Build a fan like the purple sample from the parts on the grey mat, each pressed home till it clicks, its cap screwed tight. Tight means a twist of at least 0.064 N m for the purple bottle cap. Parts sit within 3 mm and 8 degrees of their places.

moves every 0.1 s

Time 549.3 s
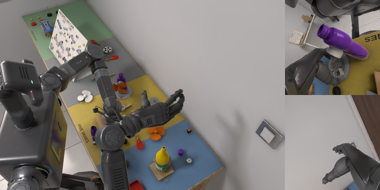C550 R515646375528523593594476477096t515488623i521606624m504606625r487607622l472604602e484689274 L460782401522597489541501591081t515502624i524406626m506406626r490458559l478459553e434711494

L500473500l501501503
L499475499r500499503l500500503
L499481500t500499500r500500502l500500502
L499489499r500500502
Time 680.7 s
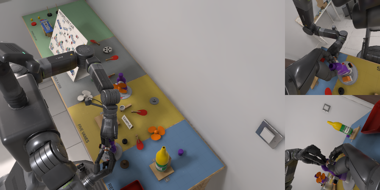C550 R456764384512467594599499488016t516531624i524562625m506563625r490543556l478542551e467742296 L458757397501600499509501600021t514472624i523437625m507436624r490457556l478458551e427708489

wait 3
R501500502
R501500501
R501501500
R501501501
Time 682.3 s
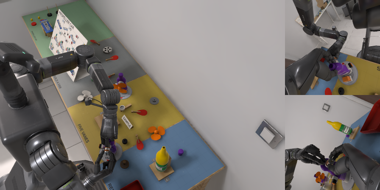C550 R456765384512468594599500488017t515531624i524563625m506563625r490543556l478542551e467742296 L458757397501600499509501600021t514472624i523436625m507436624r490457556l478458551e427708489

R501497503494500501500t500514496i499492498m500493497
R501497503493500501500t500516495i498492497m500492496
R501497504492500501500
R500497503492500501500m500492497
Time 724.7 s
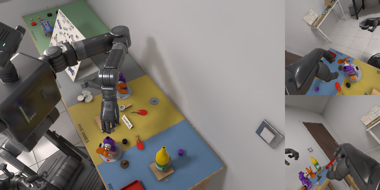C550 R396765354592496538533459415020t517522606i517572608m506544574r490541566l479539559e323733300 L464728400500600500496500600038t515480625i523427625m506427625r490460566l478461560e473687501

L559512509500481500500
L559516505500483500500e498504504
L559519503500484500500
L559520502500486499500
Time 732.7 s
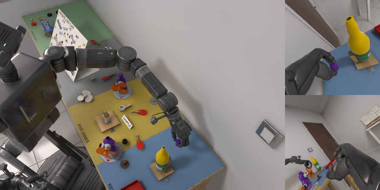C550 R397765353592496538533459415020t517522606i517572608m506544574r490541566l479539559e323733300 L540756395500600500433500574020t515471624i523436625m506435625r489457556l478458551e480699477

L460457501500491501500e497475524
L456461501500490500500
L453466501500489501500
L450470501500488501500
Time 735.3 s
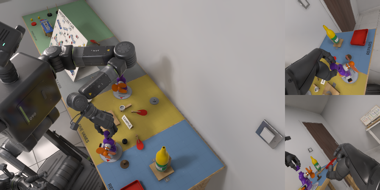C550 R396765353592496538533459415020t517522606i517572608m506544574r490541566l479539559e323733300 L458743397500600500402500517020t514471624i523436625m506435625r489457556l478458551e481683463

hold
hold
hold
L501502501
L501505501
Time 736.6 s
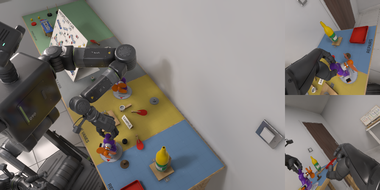C550 R396765353592496538533459415020t517522606i517572608m506544574r490541566l479539559e323733300 L459750397499600500402499517019t514471624i523437625m506436625r489457556l478458551e481688464

hold
hold
L501501500
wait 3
L501504501t502480494i499508498m500511496
L501507501500503500500
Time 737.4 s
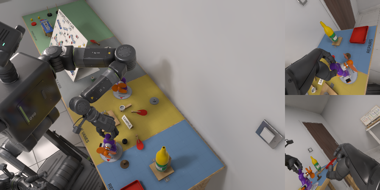C550 R396765353592496538533459415020t517522606i517572608m506544574r490541566l479539559e323733300 L459750397499600500402499517019t514471624i523437625m506436625r489457556l478458551e481688464

L501508501500522500500e499497521
L500508501501542501500e497492543
L500507502501557501500e493491563
L500507502501560501500t504479494m500510497e489494564
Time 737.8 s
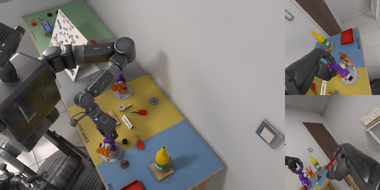C550 R396765353592496538533459415020t517522606i517572608m506544574r490541566l479539559e323733300 L459750397499600501418499557019t513471624i523438625m506436624r489457556l478458551e480685477

L500507502500558501500e486493553
Re500500501 L500508502500554501500e487484537
L500507502500548501500e490480523
L500507502500540501500e494482510
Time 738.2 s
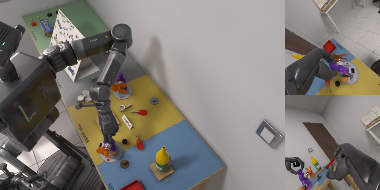C550 R396765354592496538533459415020t517522606i517572608m506544574r490541566l479539559e324733300 L459751397500600501474499597019t515471624i523438625m506437624r489457556l478458551e476678492

L500507502500535501500
L501507502500533501500
L501508501500533500500e502507497
L501507501500533500500e505529501
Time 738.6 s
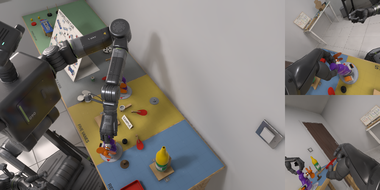C550 R396765353592496538533459415020t517522606i517572608m506544574r490541566l479539559e323733300 L459751398501600501518499598019t515471624i523438625m506437624r489457556l478458551e475674492

L501507501501534501500e507542499
L501507502501538501500e507545494
L501508502501547501500
L501507502501556501500
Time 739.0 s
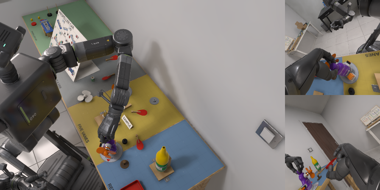C550 R396764353592496538533459415020t517522606i517572608m506544574r490541566l479539559e323733300 L459751398502600501562498578019t516471624i523437625m506437624r489457556l478458551e478688490

L501508501500560501500
L501507501500561501500e510512450
L501507501501561500500e507506448
L502508501501562500500e505502444
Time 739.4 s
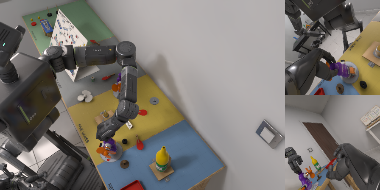C550 R396765353592496538533459415020t517522606i517572608m506544574r490541566l479539559e323733300 L459751398501600499599499513019t516471624i523438625m506437624r489457556l478458551e481692473

L502508501501562500500e501496445
L502508501501561500500e498494448
L502507501501561499500e496493454
L502508500501561500500e494487458
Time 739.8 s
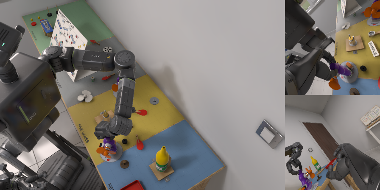C550 R396765353592496538533459415020t517522606i517572608m506544574r490541566l479539559e323733300 L459751398501600499578498438019t516471624i523438625m506437624r489457556l478458551e481690454

L502507500501561500500e491473460
L502507500501561500500e490471466
L502507500500561500500e492483476
L501507500500552500500e495494485
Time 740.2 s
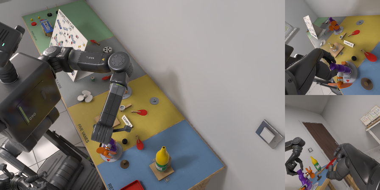C550 R396765353592496538533459415020t517522606i517572608m506544574r490541566l479539559e323733300 L459751398500600499511499401019t516471624i523438625m506437624r489457556l478458551e477680442

L501507500500532500500e497498491
L501507500501514500500
hold
hold
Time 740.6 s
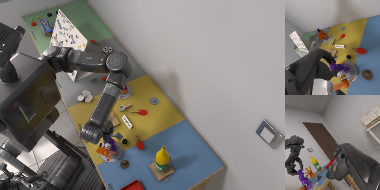C550 R396765353592496538533459415020t517522606i517572608m506544574r490541566l479539559e323733300 L459751398500600499483499402019t516471624i523438625m506437624r489457556l478458551e477679441

L501504501
L501501501t501484495i499506498m500507498
L501500501t500494499i500502500m500503500
L501500500t500501500i500499500m500499500
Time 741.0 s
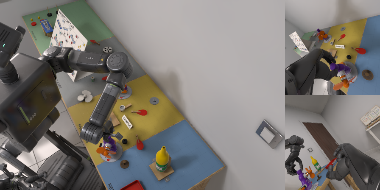C550 R396765353592496538533459415020t517522606i517572608m506544574r490541566l479539559e323733300 L459751398500600499483499402021t516472624i524437625m506436625r489457556l478458551e477678441

L501500501t500501500i500499500
L501499501499496500500t500501500i500498500m500498500
L501500501499477500500t500502500i500498500m500498500
L501500501499456500500t500505500i500494500m500494500r500501501l500501501e504507510
L501501502500442501500t499506500i500493500m500493500r500501502
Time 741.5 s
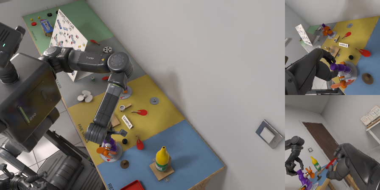C550 R396765353592496538533459415020t517522606i517572608m506544574r490541566l479539559e323733300 L459751398501600499509499400027t516475624i524433625m506433625r490457556l478459551e477680442

L501500502500440501500i500494500r500502506l501502505e506506521
L500500502500439501500r500501504l501501503
L499499501500439500500r500501507l501502504
L499499501500439500500i500499500l501501504e506505541
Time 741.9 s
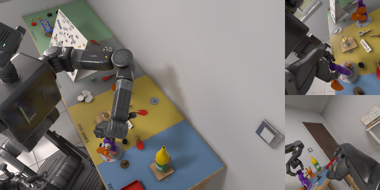C550 R396765353592496538533459415020t517522606i517572608m506544574r490541566l479539559e323733300 L459751398501600499578499437037t515480624i524427625m506427625r490459562l478461555e480683452

L499499501500439500500r500501503e503499548
L500500502499439500500r500500502
L499499501499439500500l500499501e498495554
L499502502499438500500m501500500
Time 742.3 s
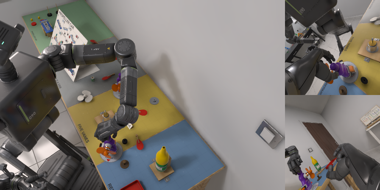C550 R396765353592496538533459415020t517522606i517572608m506544574r490541566l479539559e324733300 L459751398502600500599498512038t515480624i524427625m506427625r490460566l479461559e481682471

L499500501499440500500e491489550
L500496500499442500500
L499499500499444500500e487472531
L499500500499454501500
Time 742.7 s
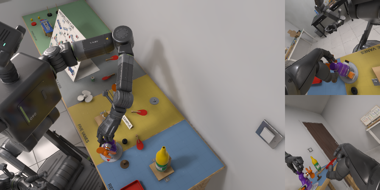C550 R396765353592496538533459415020t517522606i517572608m506544574r490541566l479539559e323733300 L459751398501600501562498578038t515480624i524427625m507427625r490459566l478461559e477677487

L499499499499468501500
L500499498500477501500
L500500499500480500500e493467490
L501500500500480500500
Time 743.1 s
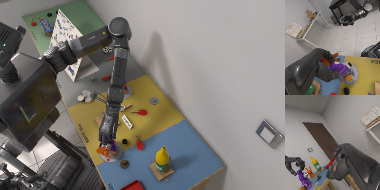C550 R396765353592496538533459415020t517522606i517572608m506544574r490541566l479539559e323733300 L459751398500600501530499595038t515480624i524427625m507427625r490459566l478461559e474667488

L501499500500480500500
L500500500501480500500e493475486
L499500500501479500500e501502504
L500500500500478501500
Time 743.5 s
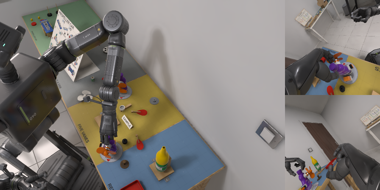C550 R396765353592496538533459415020t517522606i517572608m506544574r490541566l479539559e323733300 L458751398500600502508498600038t515480624i524427625m507427625r490459566l478461559e472657483

L502499500499478500500e509538521
L503499500499478500500e508538516
L502500500500476500500e508538509
L501500499500465500500e511538499
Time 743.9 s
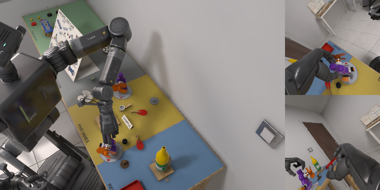C550 R396765354592496538533459415020t517522606i517572608m506544574r490541566l479539559e323733300 L459751398500600501475499597038t515480624i524427625m507427625r490459566l478461559e475671490

L501500499500452500500
L502499499500442500500
L502500499500442500500e513510442
L501500499500458499500
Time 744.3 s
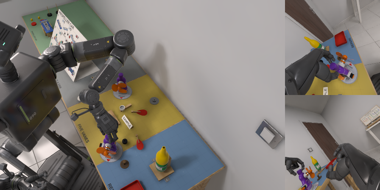C550 R396765354592496538533459415020t517522606i517572608m506544574r490541566l479539559e323733300 L459751397498600500420499560038t515480624i524427625m507427625r490459566l478461559e480680478

hold
hold
Lt500497500i500502500m500502500
Lt500495500i500504500m500504500
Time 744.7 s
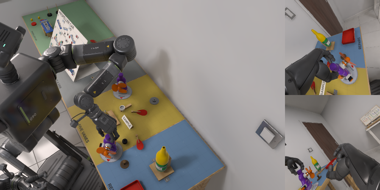C550 R396765353592496538533459415020t517522606i517572608m506544574r490541566l479539559e323733300 L459751397500600500411500545037t515479624i524427625m507427625r490459566l478461559e481680471

Lt500495500i500504500m500504500
Lt500495500i500504500m500504500
Lt500496500i500505500m500504500
Lt500496500m500504500
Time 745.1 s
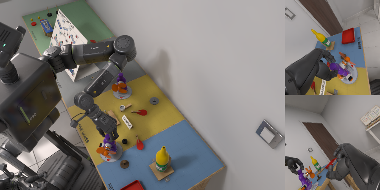C550 R396765353592496538533459415020t517522606i517572608m506544574r490541566l479539559e323733300 L459751397500600500411499546025t515473625i524433625m507433625r490459566l478461559e481680471

Lt500496500i500505500m500504500
Lt499500500i500505500m500499500
Li500505500
Lt500494498i499501499m499503499
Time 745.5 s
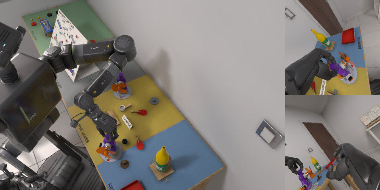C550 R396765353592496538533459415020t517522606i517572608m506544574r490541566l479539559e323733300 L459751397500600500411499546023t515473625i524437626m507433625r490459566l478461559e481680471

Lt501486496i499503498m499507498r500500497l501500498
Lt501487497
Lt501487497i499505499r500500497l501500497
L501499500t501486497i499506499m500507498r500500497
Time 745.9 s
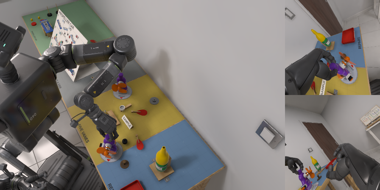C550 R396765353592496538533459415020t517522606i517572608m506544574r490541566l479539559e323733300 L459751397499600501411499546020t515470624i524436625m506434625r490460563l479461557e481680471

Lt501485495i499507498m500508497l501500498
Lr500500497l500500498
Lt501485495i499507498l500500498
Lt501484495i499507498r500499497l500500498
L500501501m500509497r500499497l500499498
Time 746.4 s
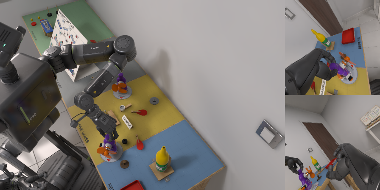C550 R396765353592496538533459415020t517522606i517572608m506544574r490541566l479539559e323733300 L459751397500600500411499546019t515470624i524437625m506434625r490459559l479460554e481680471

L500505501t501483495i499508498l500499498
L501507501500509501500r500499498
L501507501500528501500t502481494i498509497m500510496l500499499
L500506502501546501500t502479493r500499499e491496547
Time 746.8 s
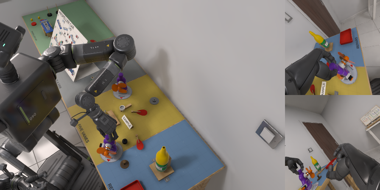C550 R396765353592496538533459415020t517522606i517572608m506544574r490541566l479539559e323733300 L459751397499600500418499557019t515470624i524438625m506435624r490458557l478459552e480681475

L500506502501556500500r500499499l500499499e488489548
L500506502500555500500e487485537
L500506502500548501500e490479523
L500506502500542501500e492474507
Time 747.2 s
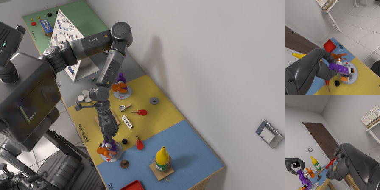C550 R396765354592496538533459415020t517522606i517572608m506544574r490541566l479539559e323733300 L458752398500600501472499596019t515470624i523438625m506435624r490457556l478458551e476674490

L501506501500537501500e494469493
L501506501500532501500e496475488
L502505501500528500500e500495494
L502505501500526500500e505522504
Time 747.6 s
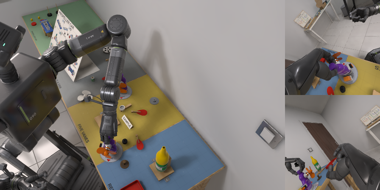C550 R396765353592496538533459415020t517522606i517572608m506544574r490541566l479539559e323733300 L459752398501600501515499599019t515470624i523438625m506435624r490457556l478458551e474665488

L501506501500528501500e508542510
L501506501500535501500e510554506
L501506501500544501500e510551495
L501505501501551501500
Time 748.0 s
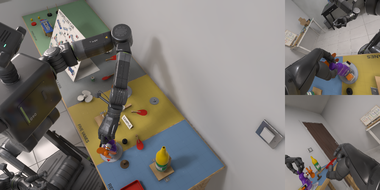C550 R396765354592496538533459415020t517522606i517572608m506544574r490541566l479539559e323733300 L459752398501600501548499588019t515470624i523438625m506435624r490457556l478458551e477681490

L501506501501555501500
L501506500500557501500
L501505501500558500500e509512453
L501506500500558500500e507506449
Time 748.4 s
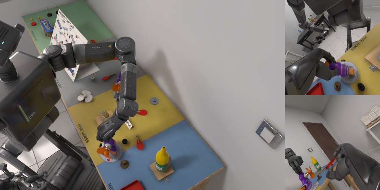C550 R396765353592496538533459415020t517522606i517572608m506544574r490541566l479539559e324733301 L459752398501600500596499527019t516470624i523438625m506435624r490457556l478458551e481688476

L501505500501558500500e504503448
L501505500501558500500e500499449
L501505500501558500500e497494449
L501506500501558500500e495492454
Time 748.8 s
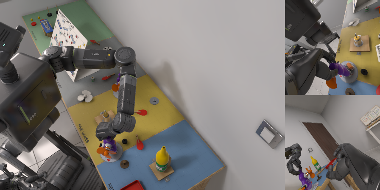C550 R396765353592496538533459415020t517522606i517572608m506544574r490541566l479539559e323733300 L459752398501600499589498455019t518470624i523438625m506436624r490457556l478458551e481687458

L501506500501557500500e494495460
L501505501501544500500t496479493i499510497m500508498
L501505501501523500500
Lt490480493
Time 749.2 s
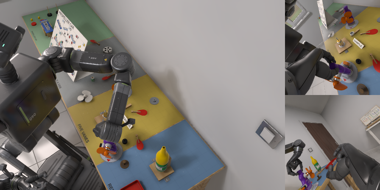C550 R396765353592496538533459415020t517522606i517572608m506544574r490541566l479539559e323733300 L459752398501600499553498415017t523469624i523437625m506437624r490457556l478458551e479685447

hold
L501505501500501501500
Lt490481493
hold
Lt488481493
hold
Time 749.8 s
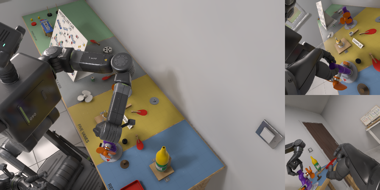C550 R396765353592496538533459415020t517522606i517572608m506544574r490541566l479539559e323733300 L459752398500600499551499414017t521469624i524437625m506436624r490457556l478458551e479685447

hold
L501505501500520500500t489482494m500509497e497495489
L501505501500536500500e494484482
L501504501500534500500e494484483
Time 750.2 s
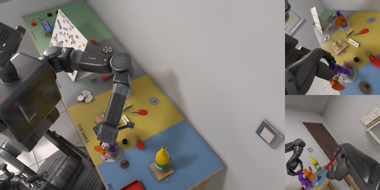C550 R396765353592496538533459415020t517522606i517572608m506544574r490541566l479539559e323733300 L459752398500600499532499405017t518469624i524438625m505435624r490457556l478458551e478682444

Le497493492
Lt491481493i499507498m501510497
hold
hold
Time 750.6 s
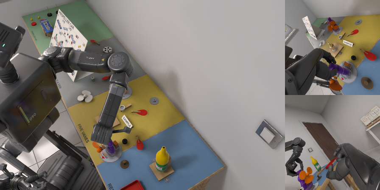C550 R396765353592496538533459415020t517522606i517572608m506544574r490541566l479539559e323733300 L459752398500600499519499402018t515469624i524439625m506434625r490457556l478458551e478680443

hold
hold
L501505501500494500500
L501504501500489500500
L501502501500490500500
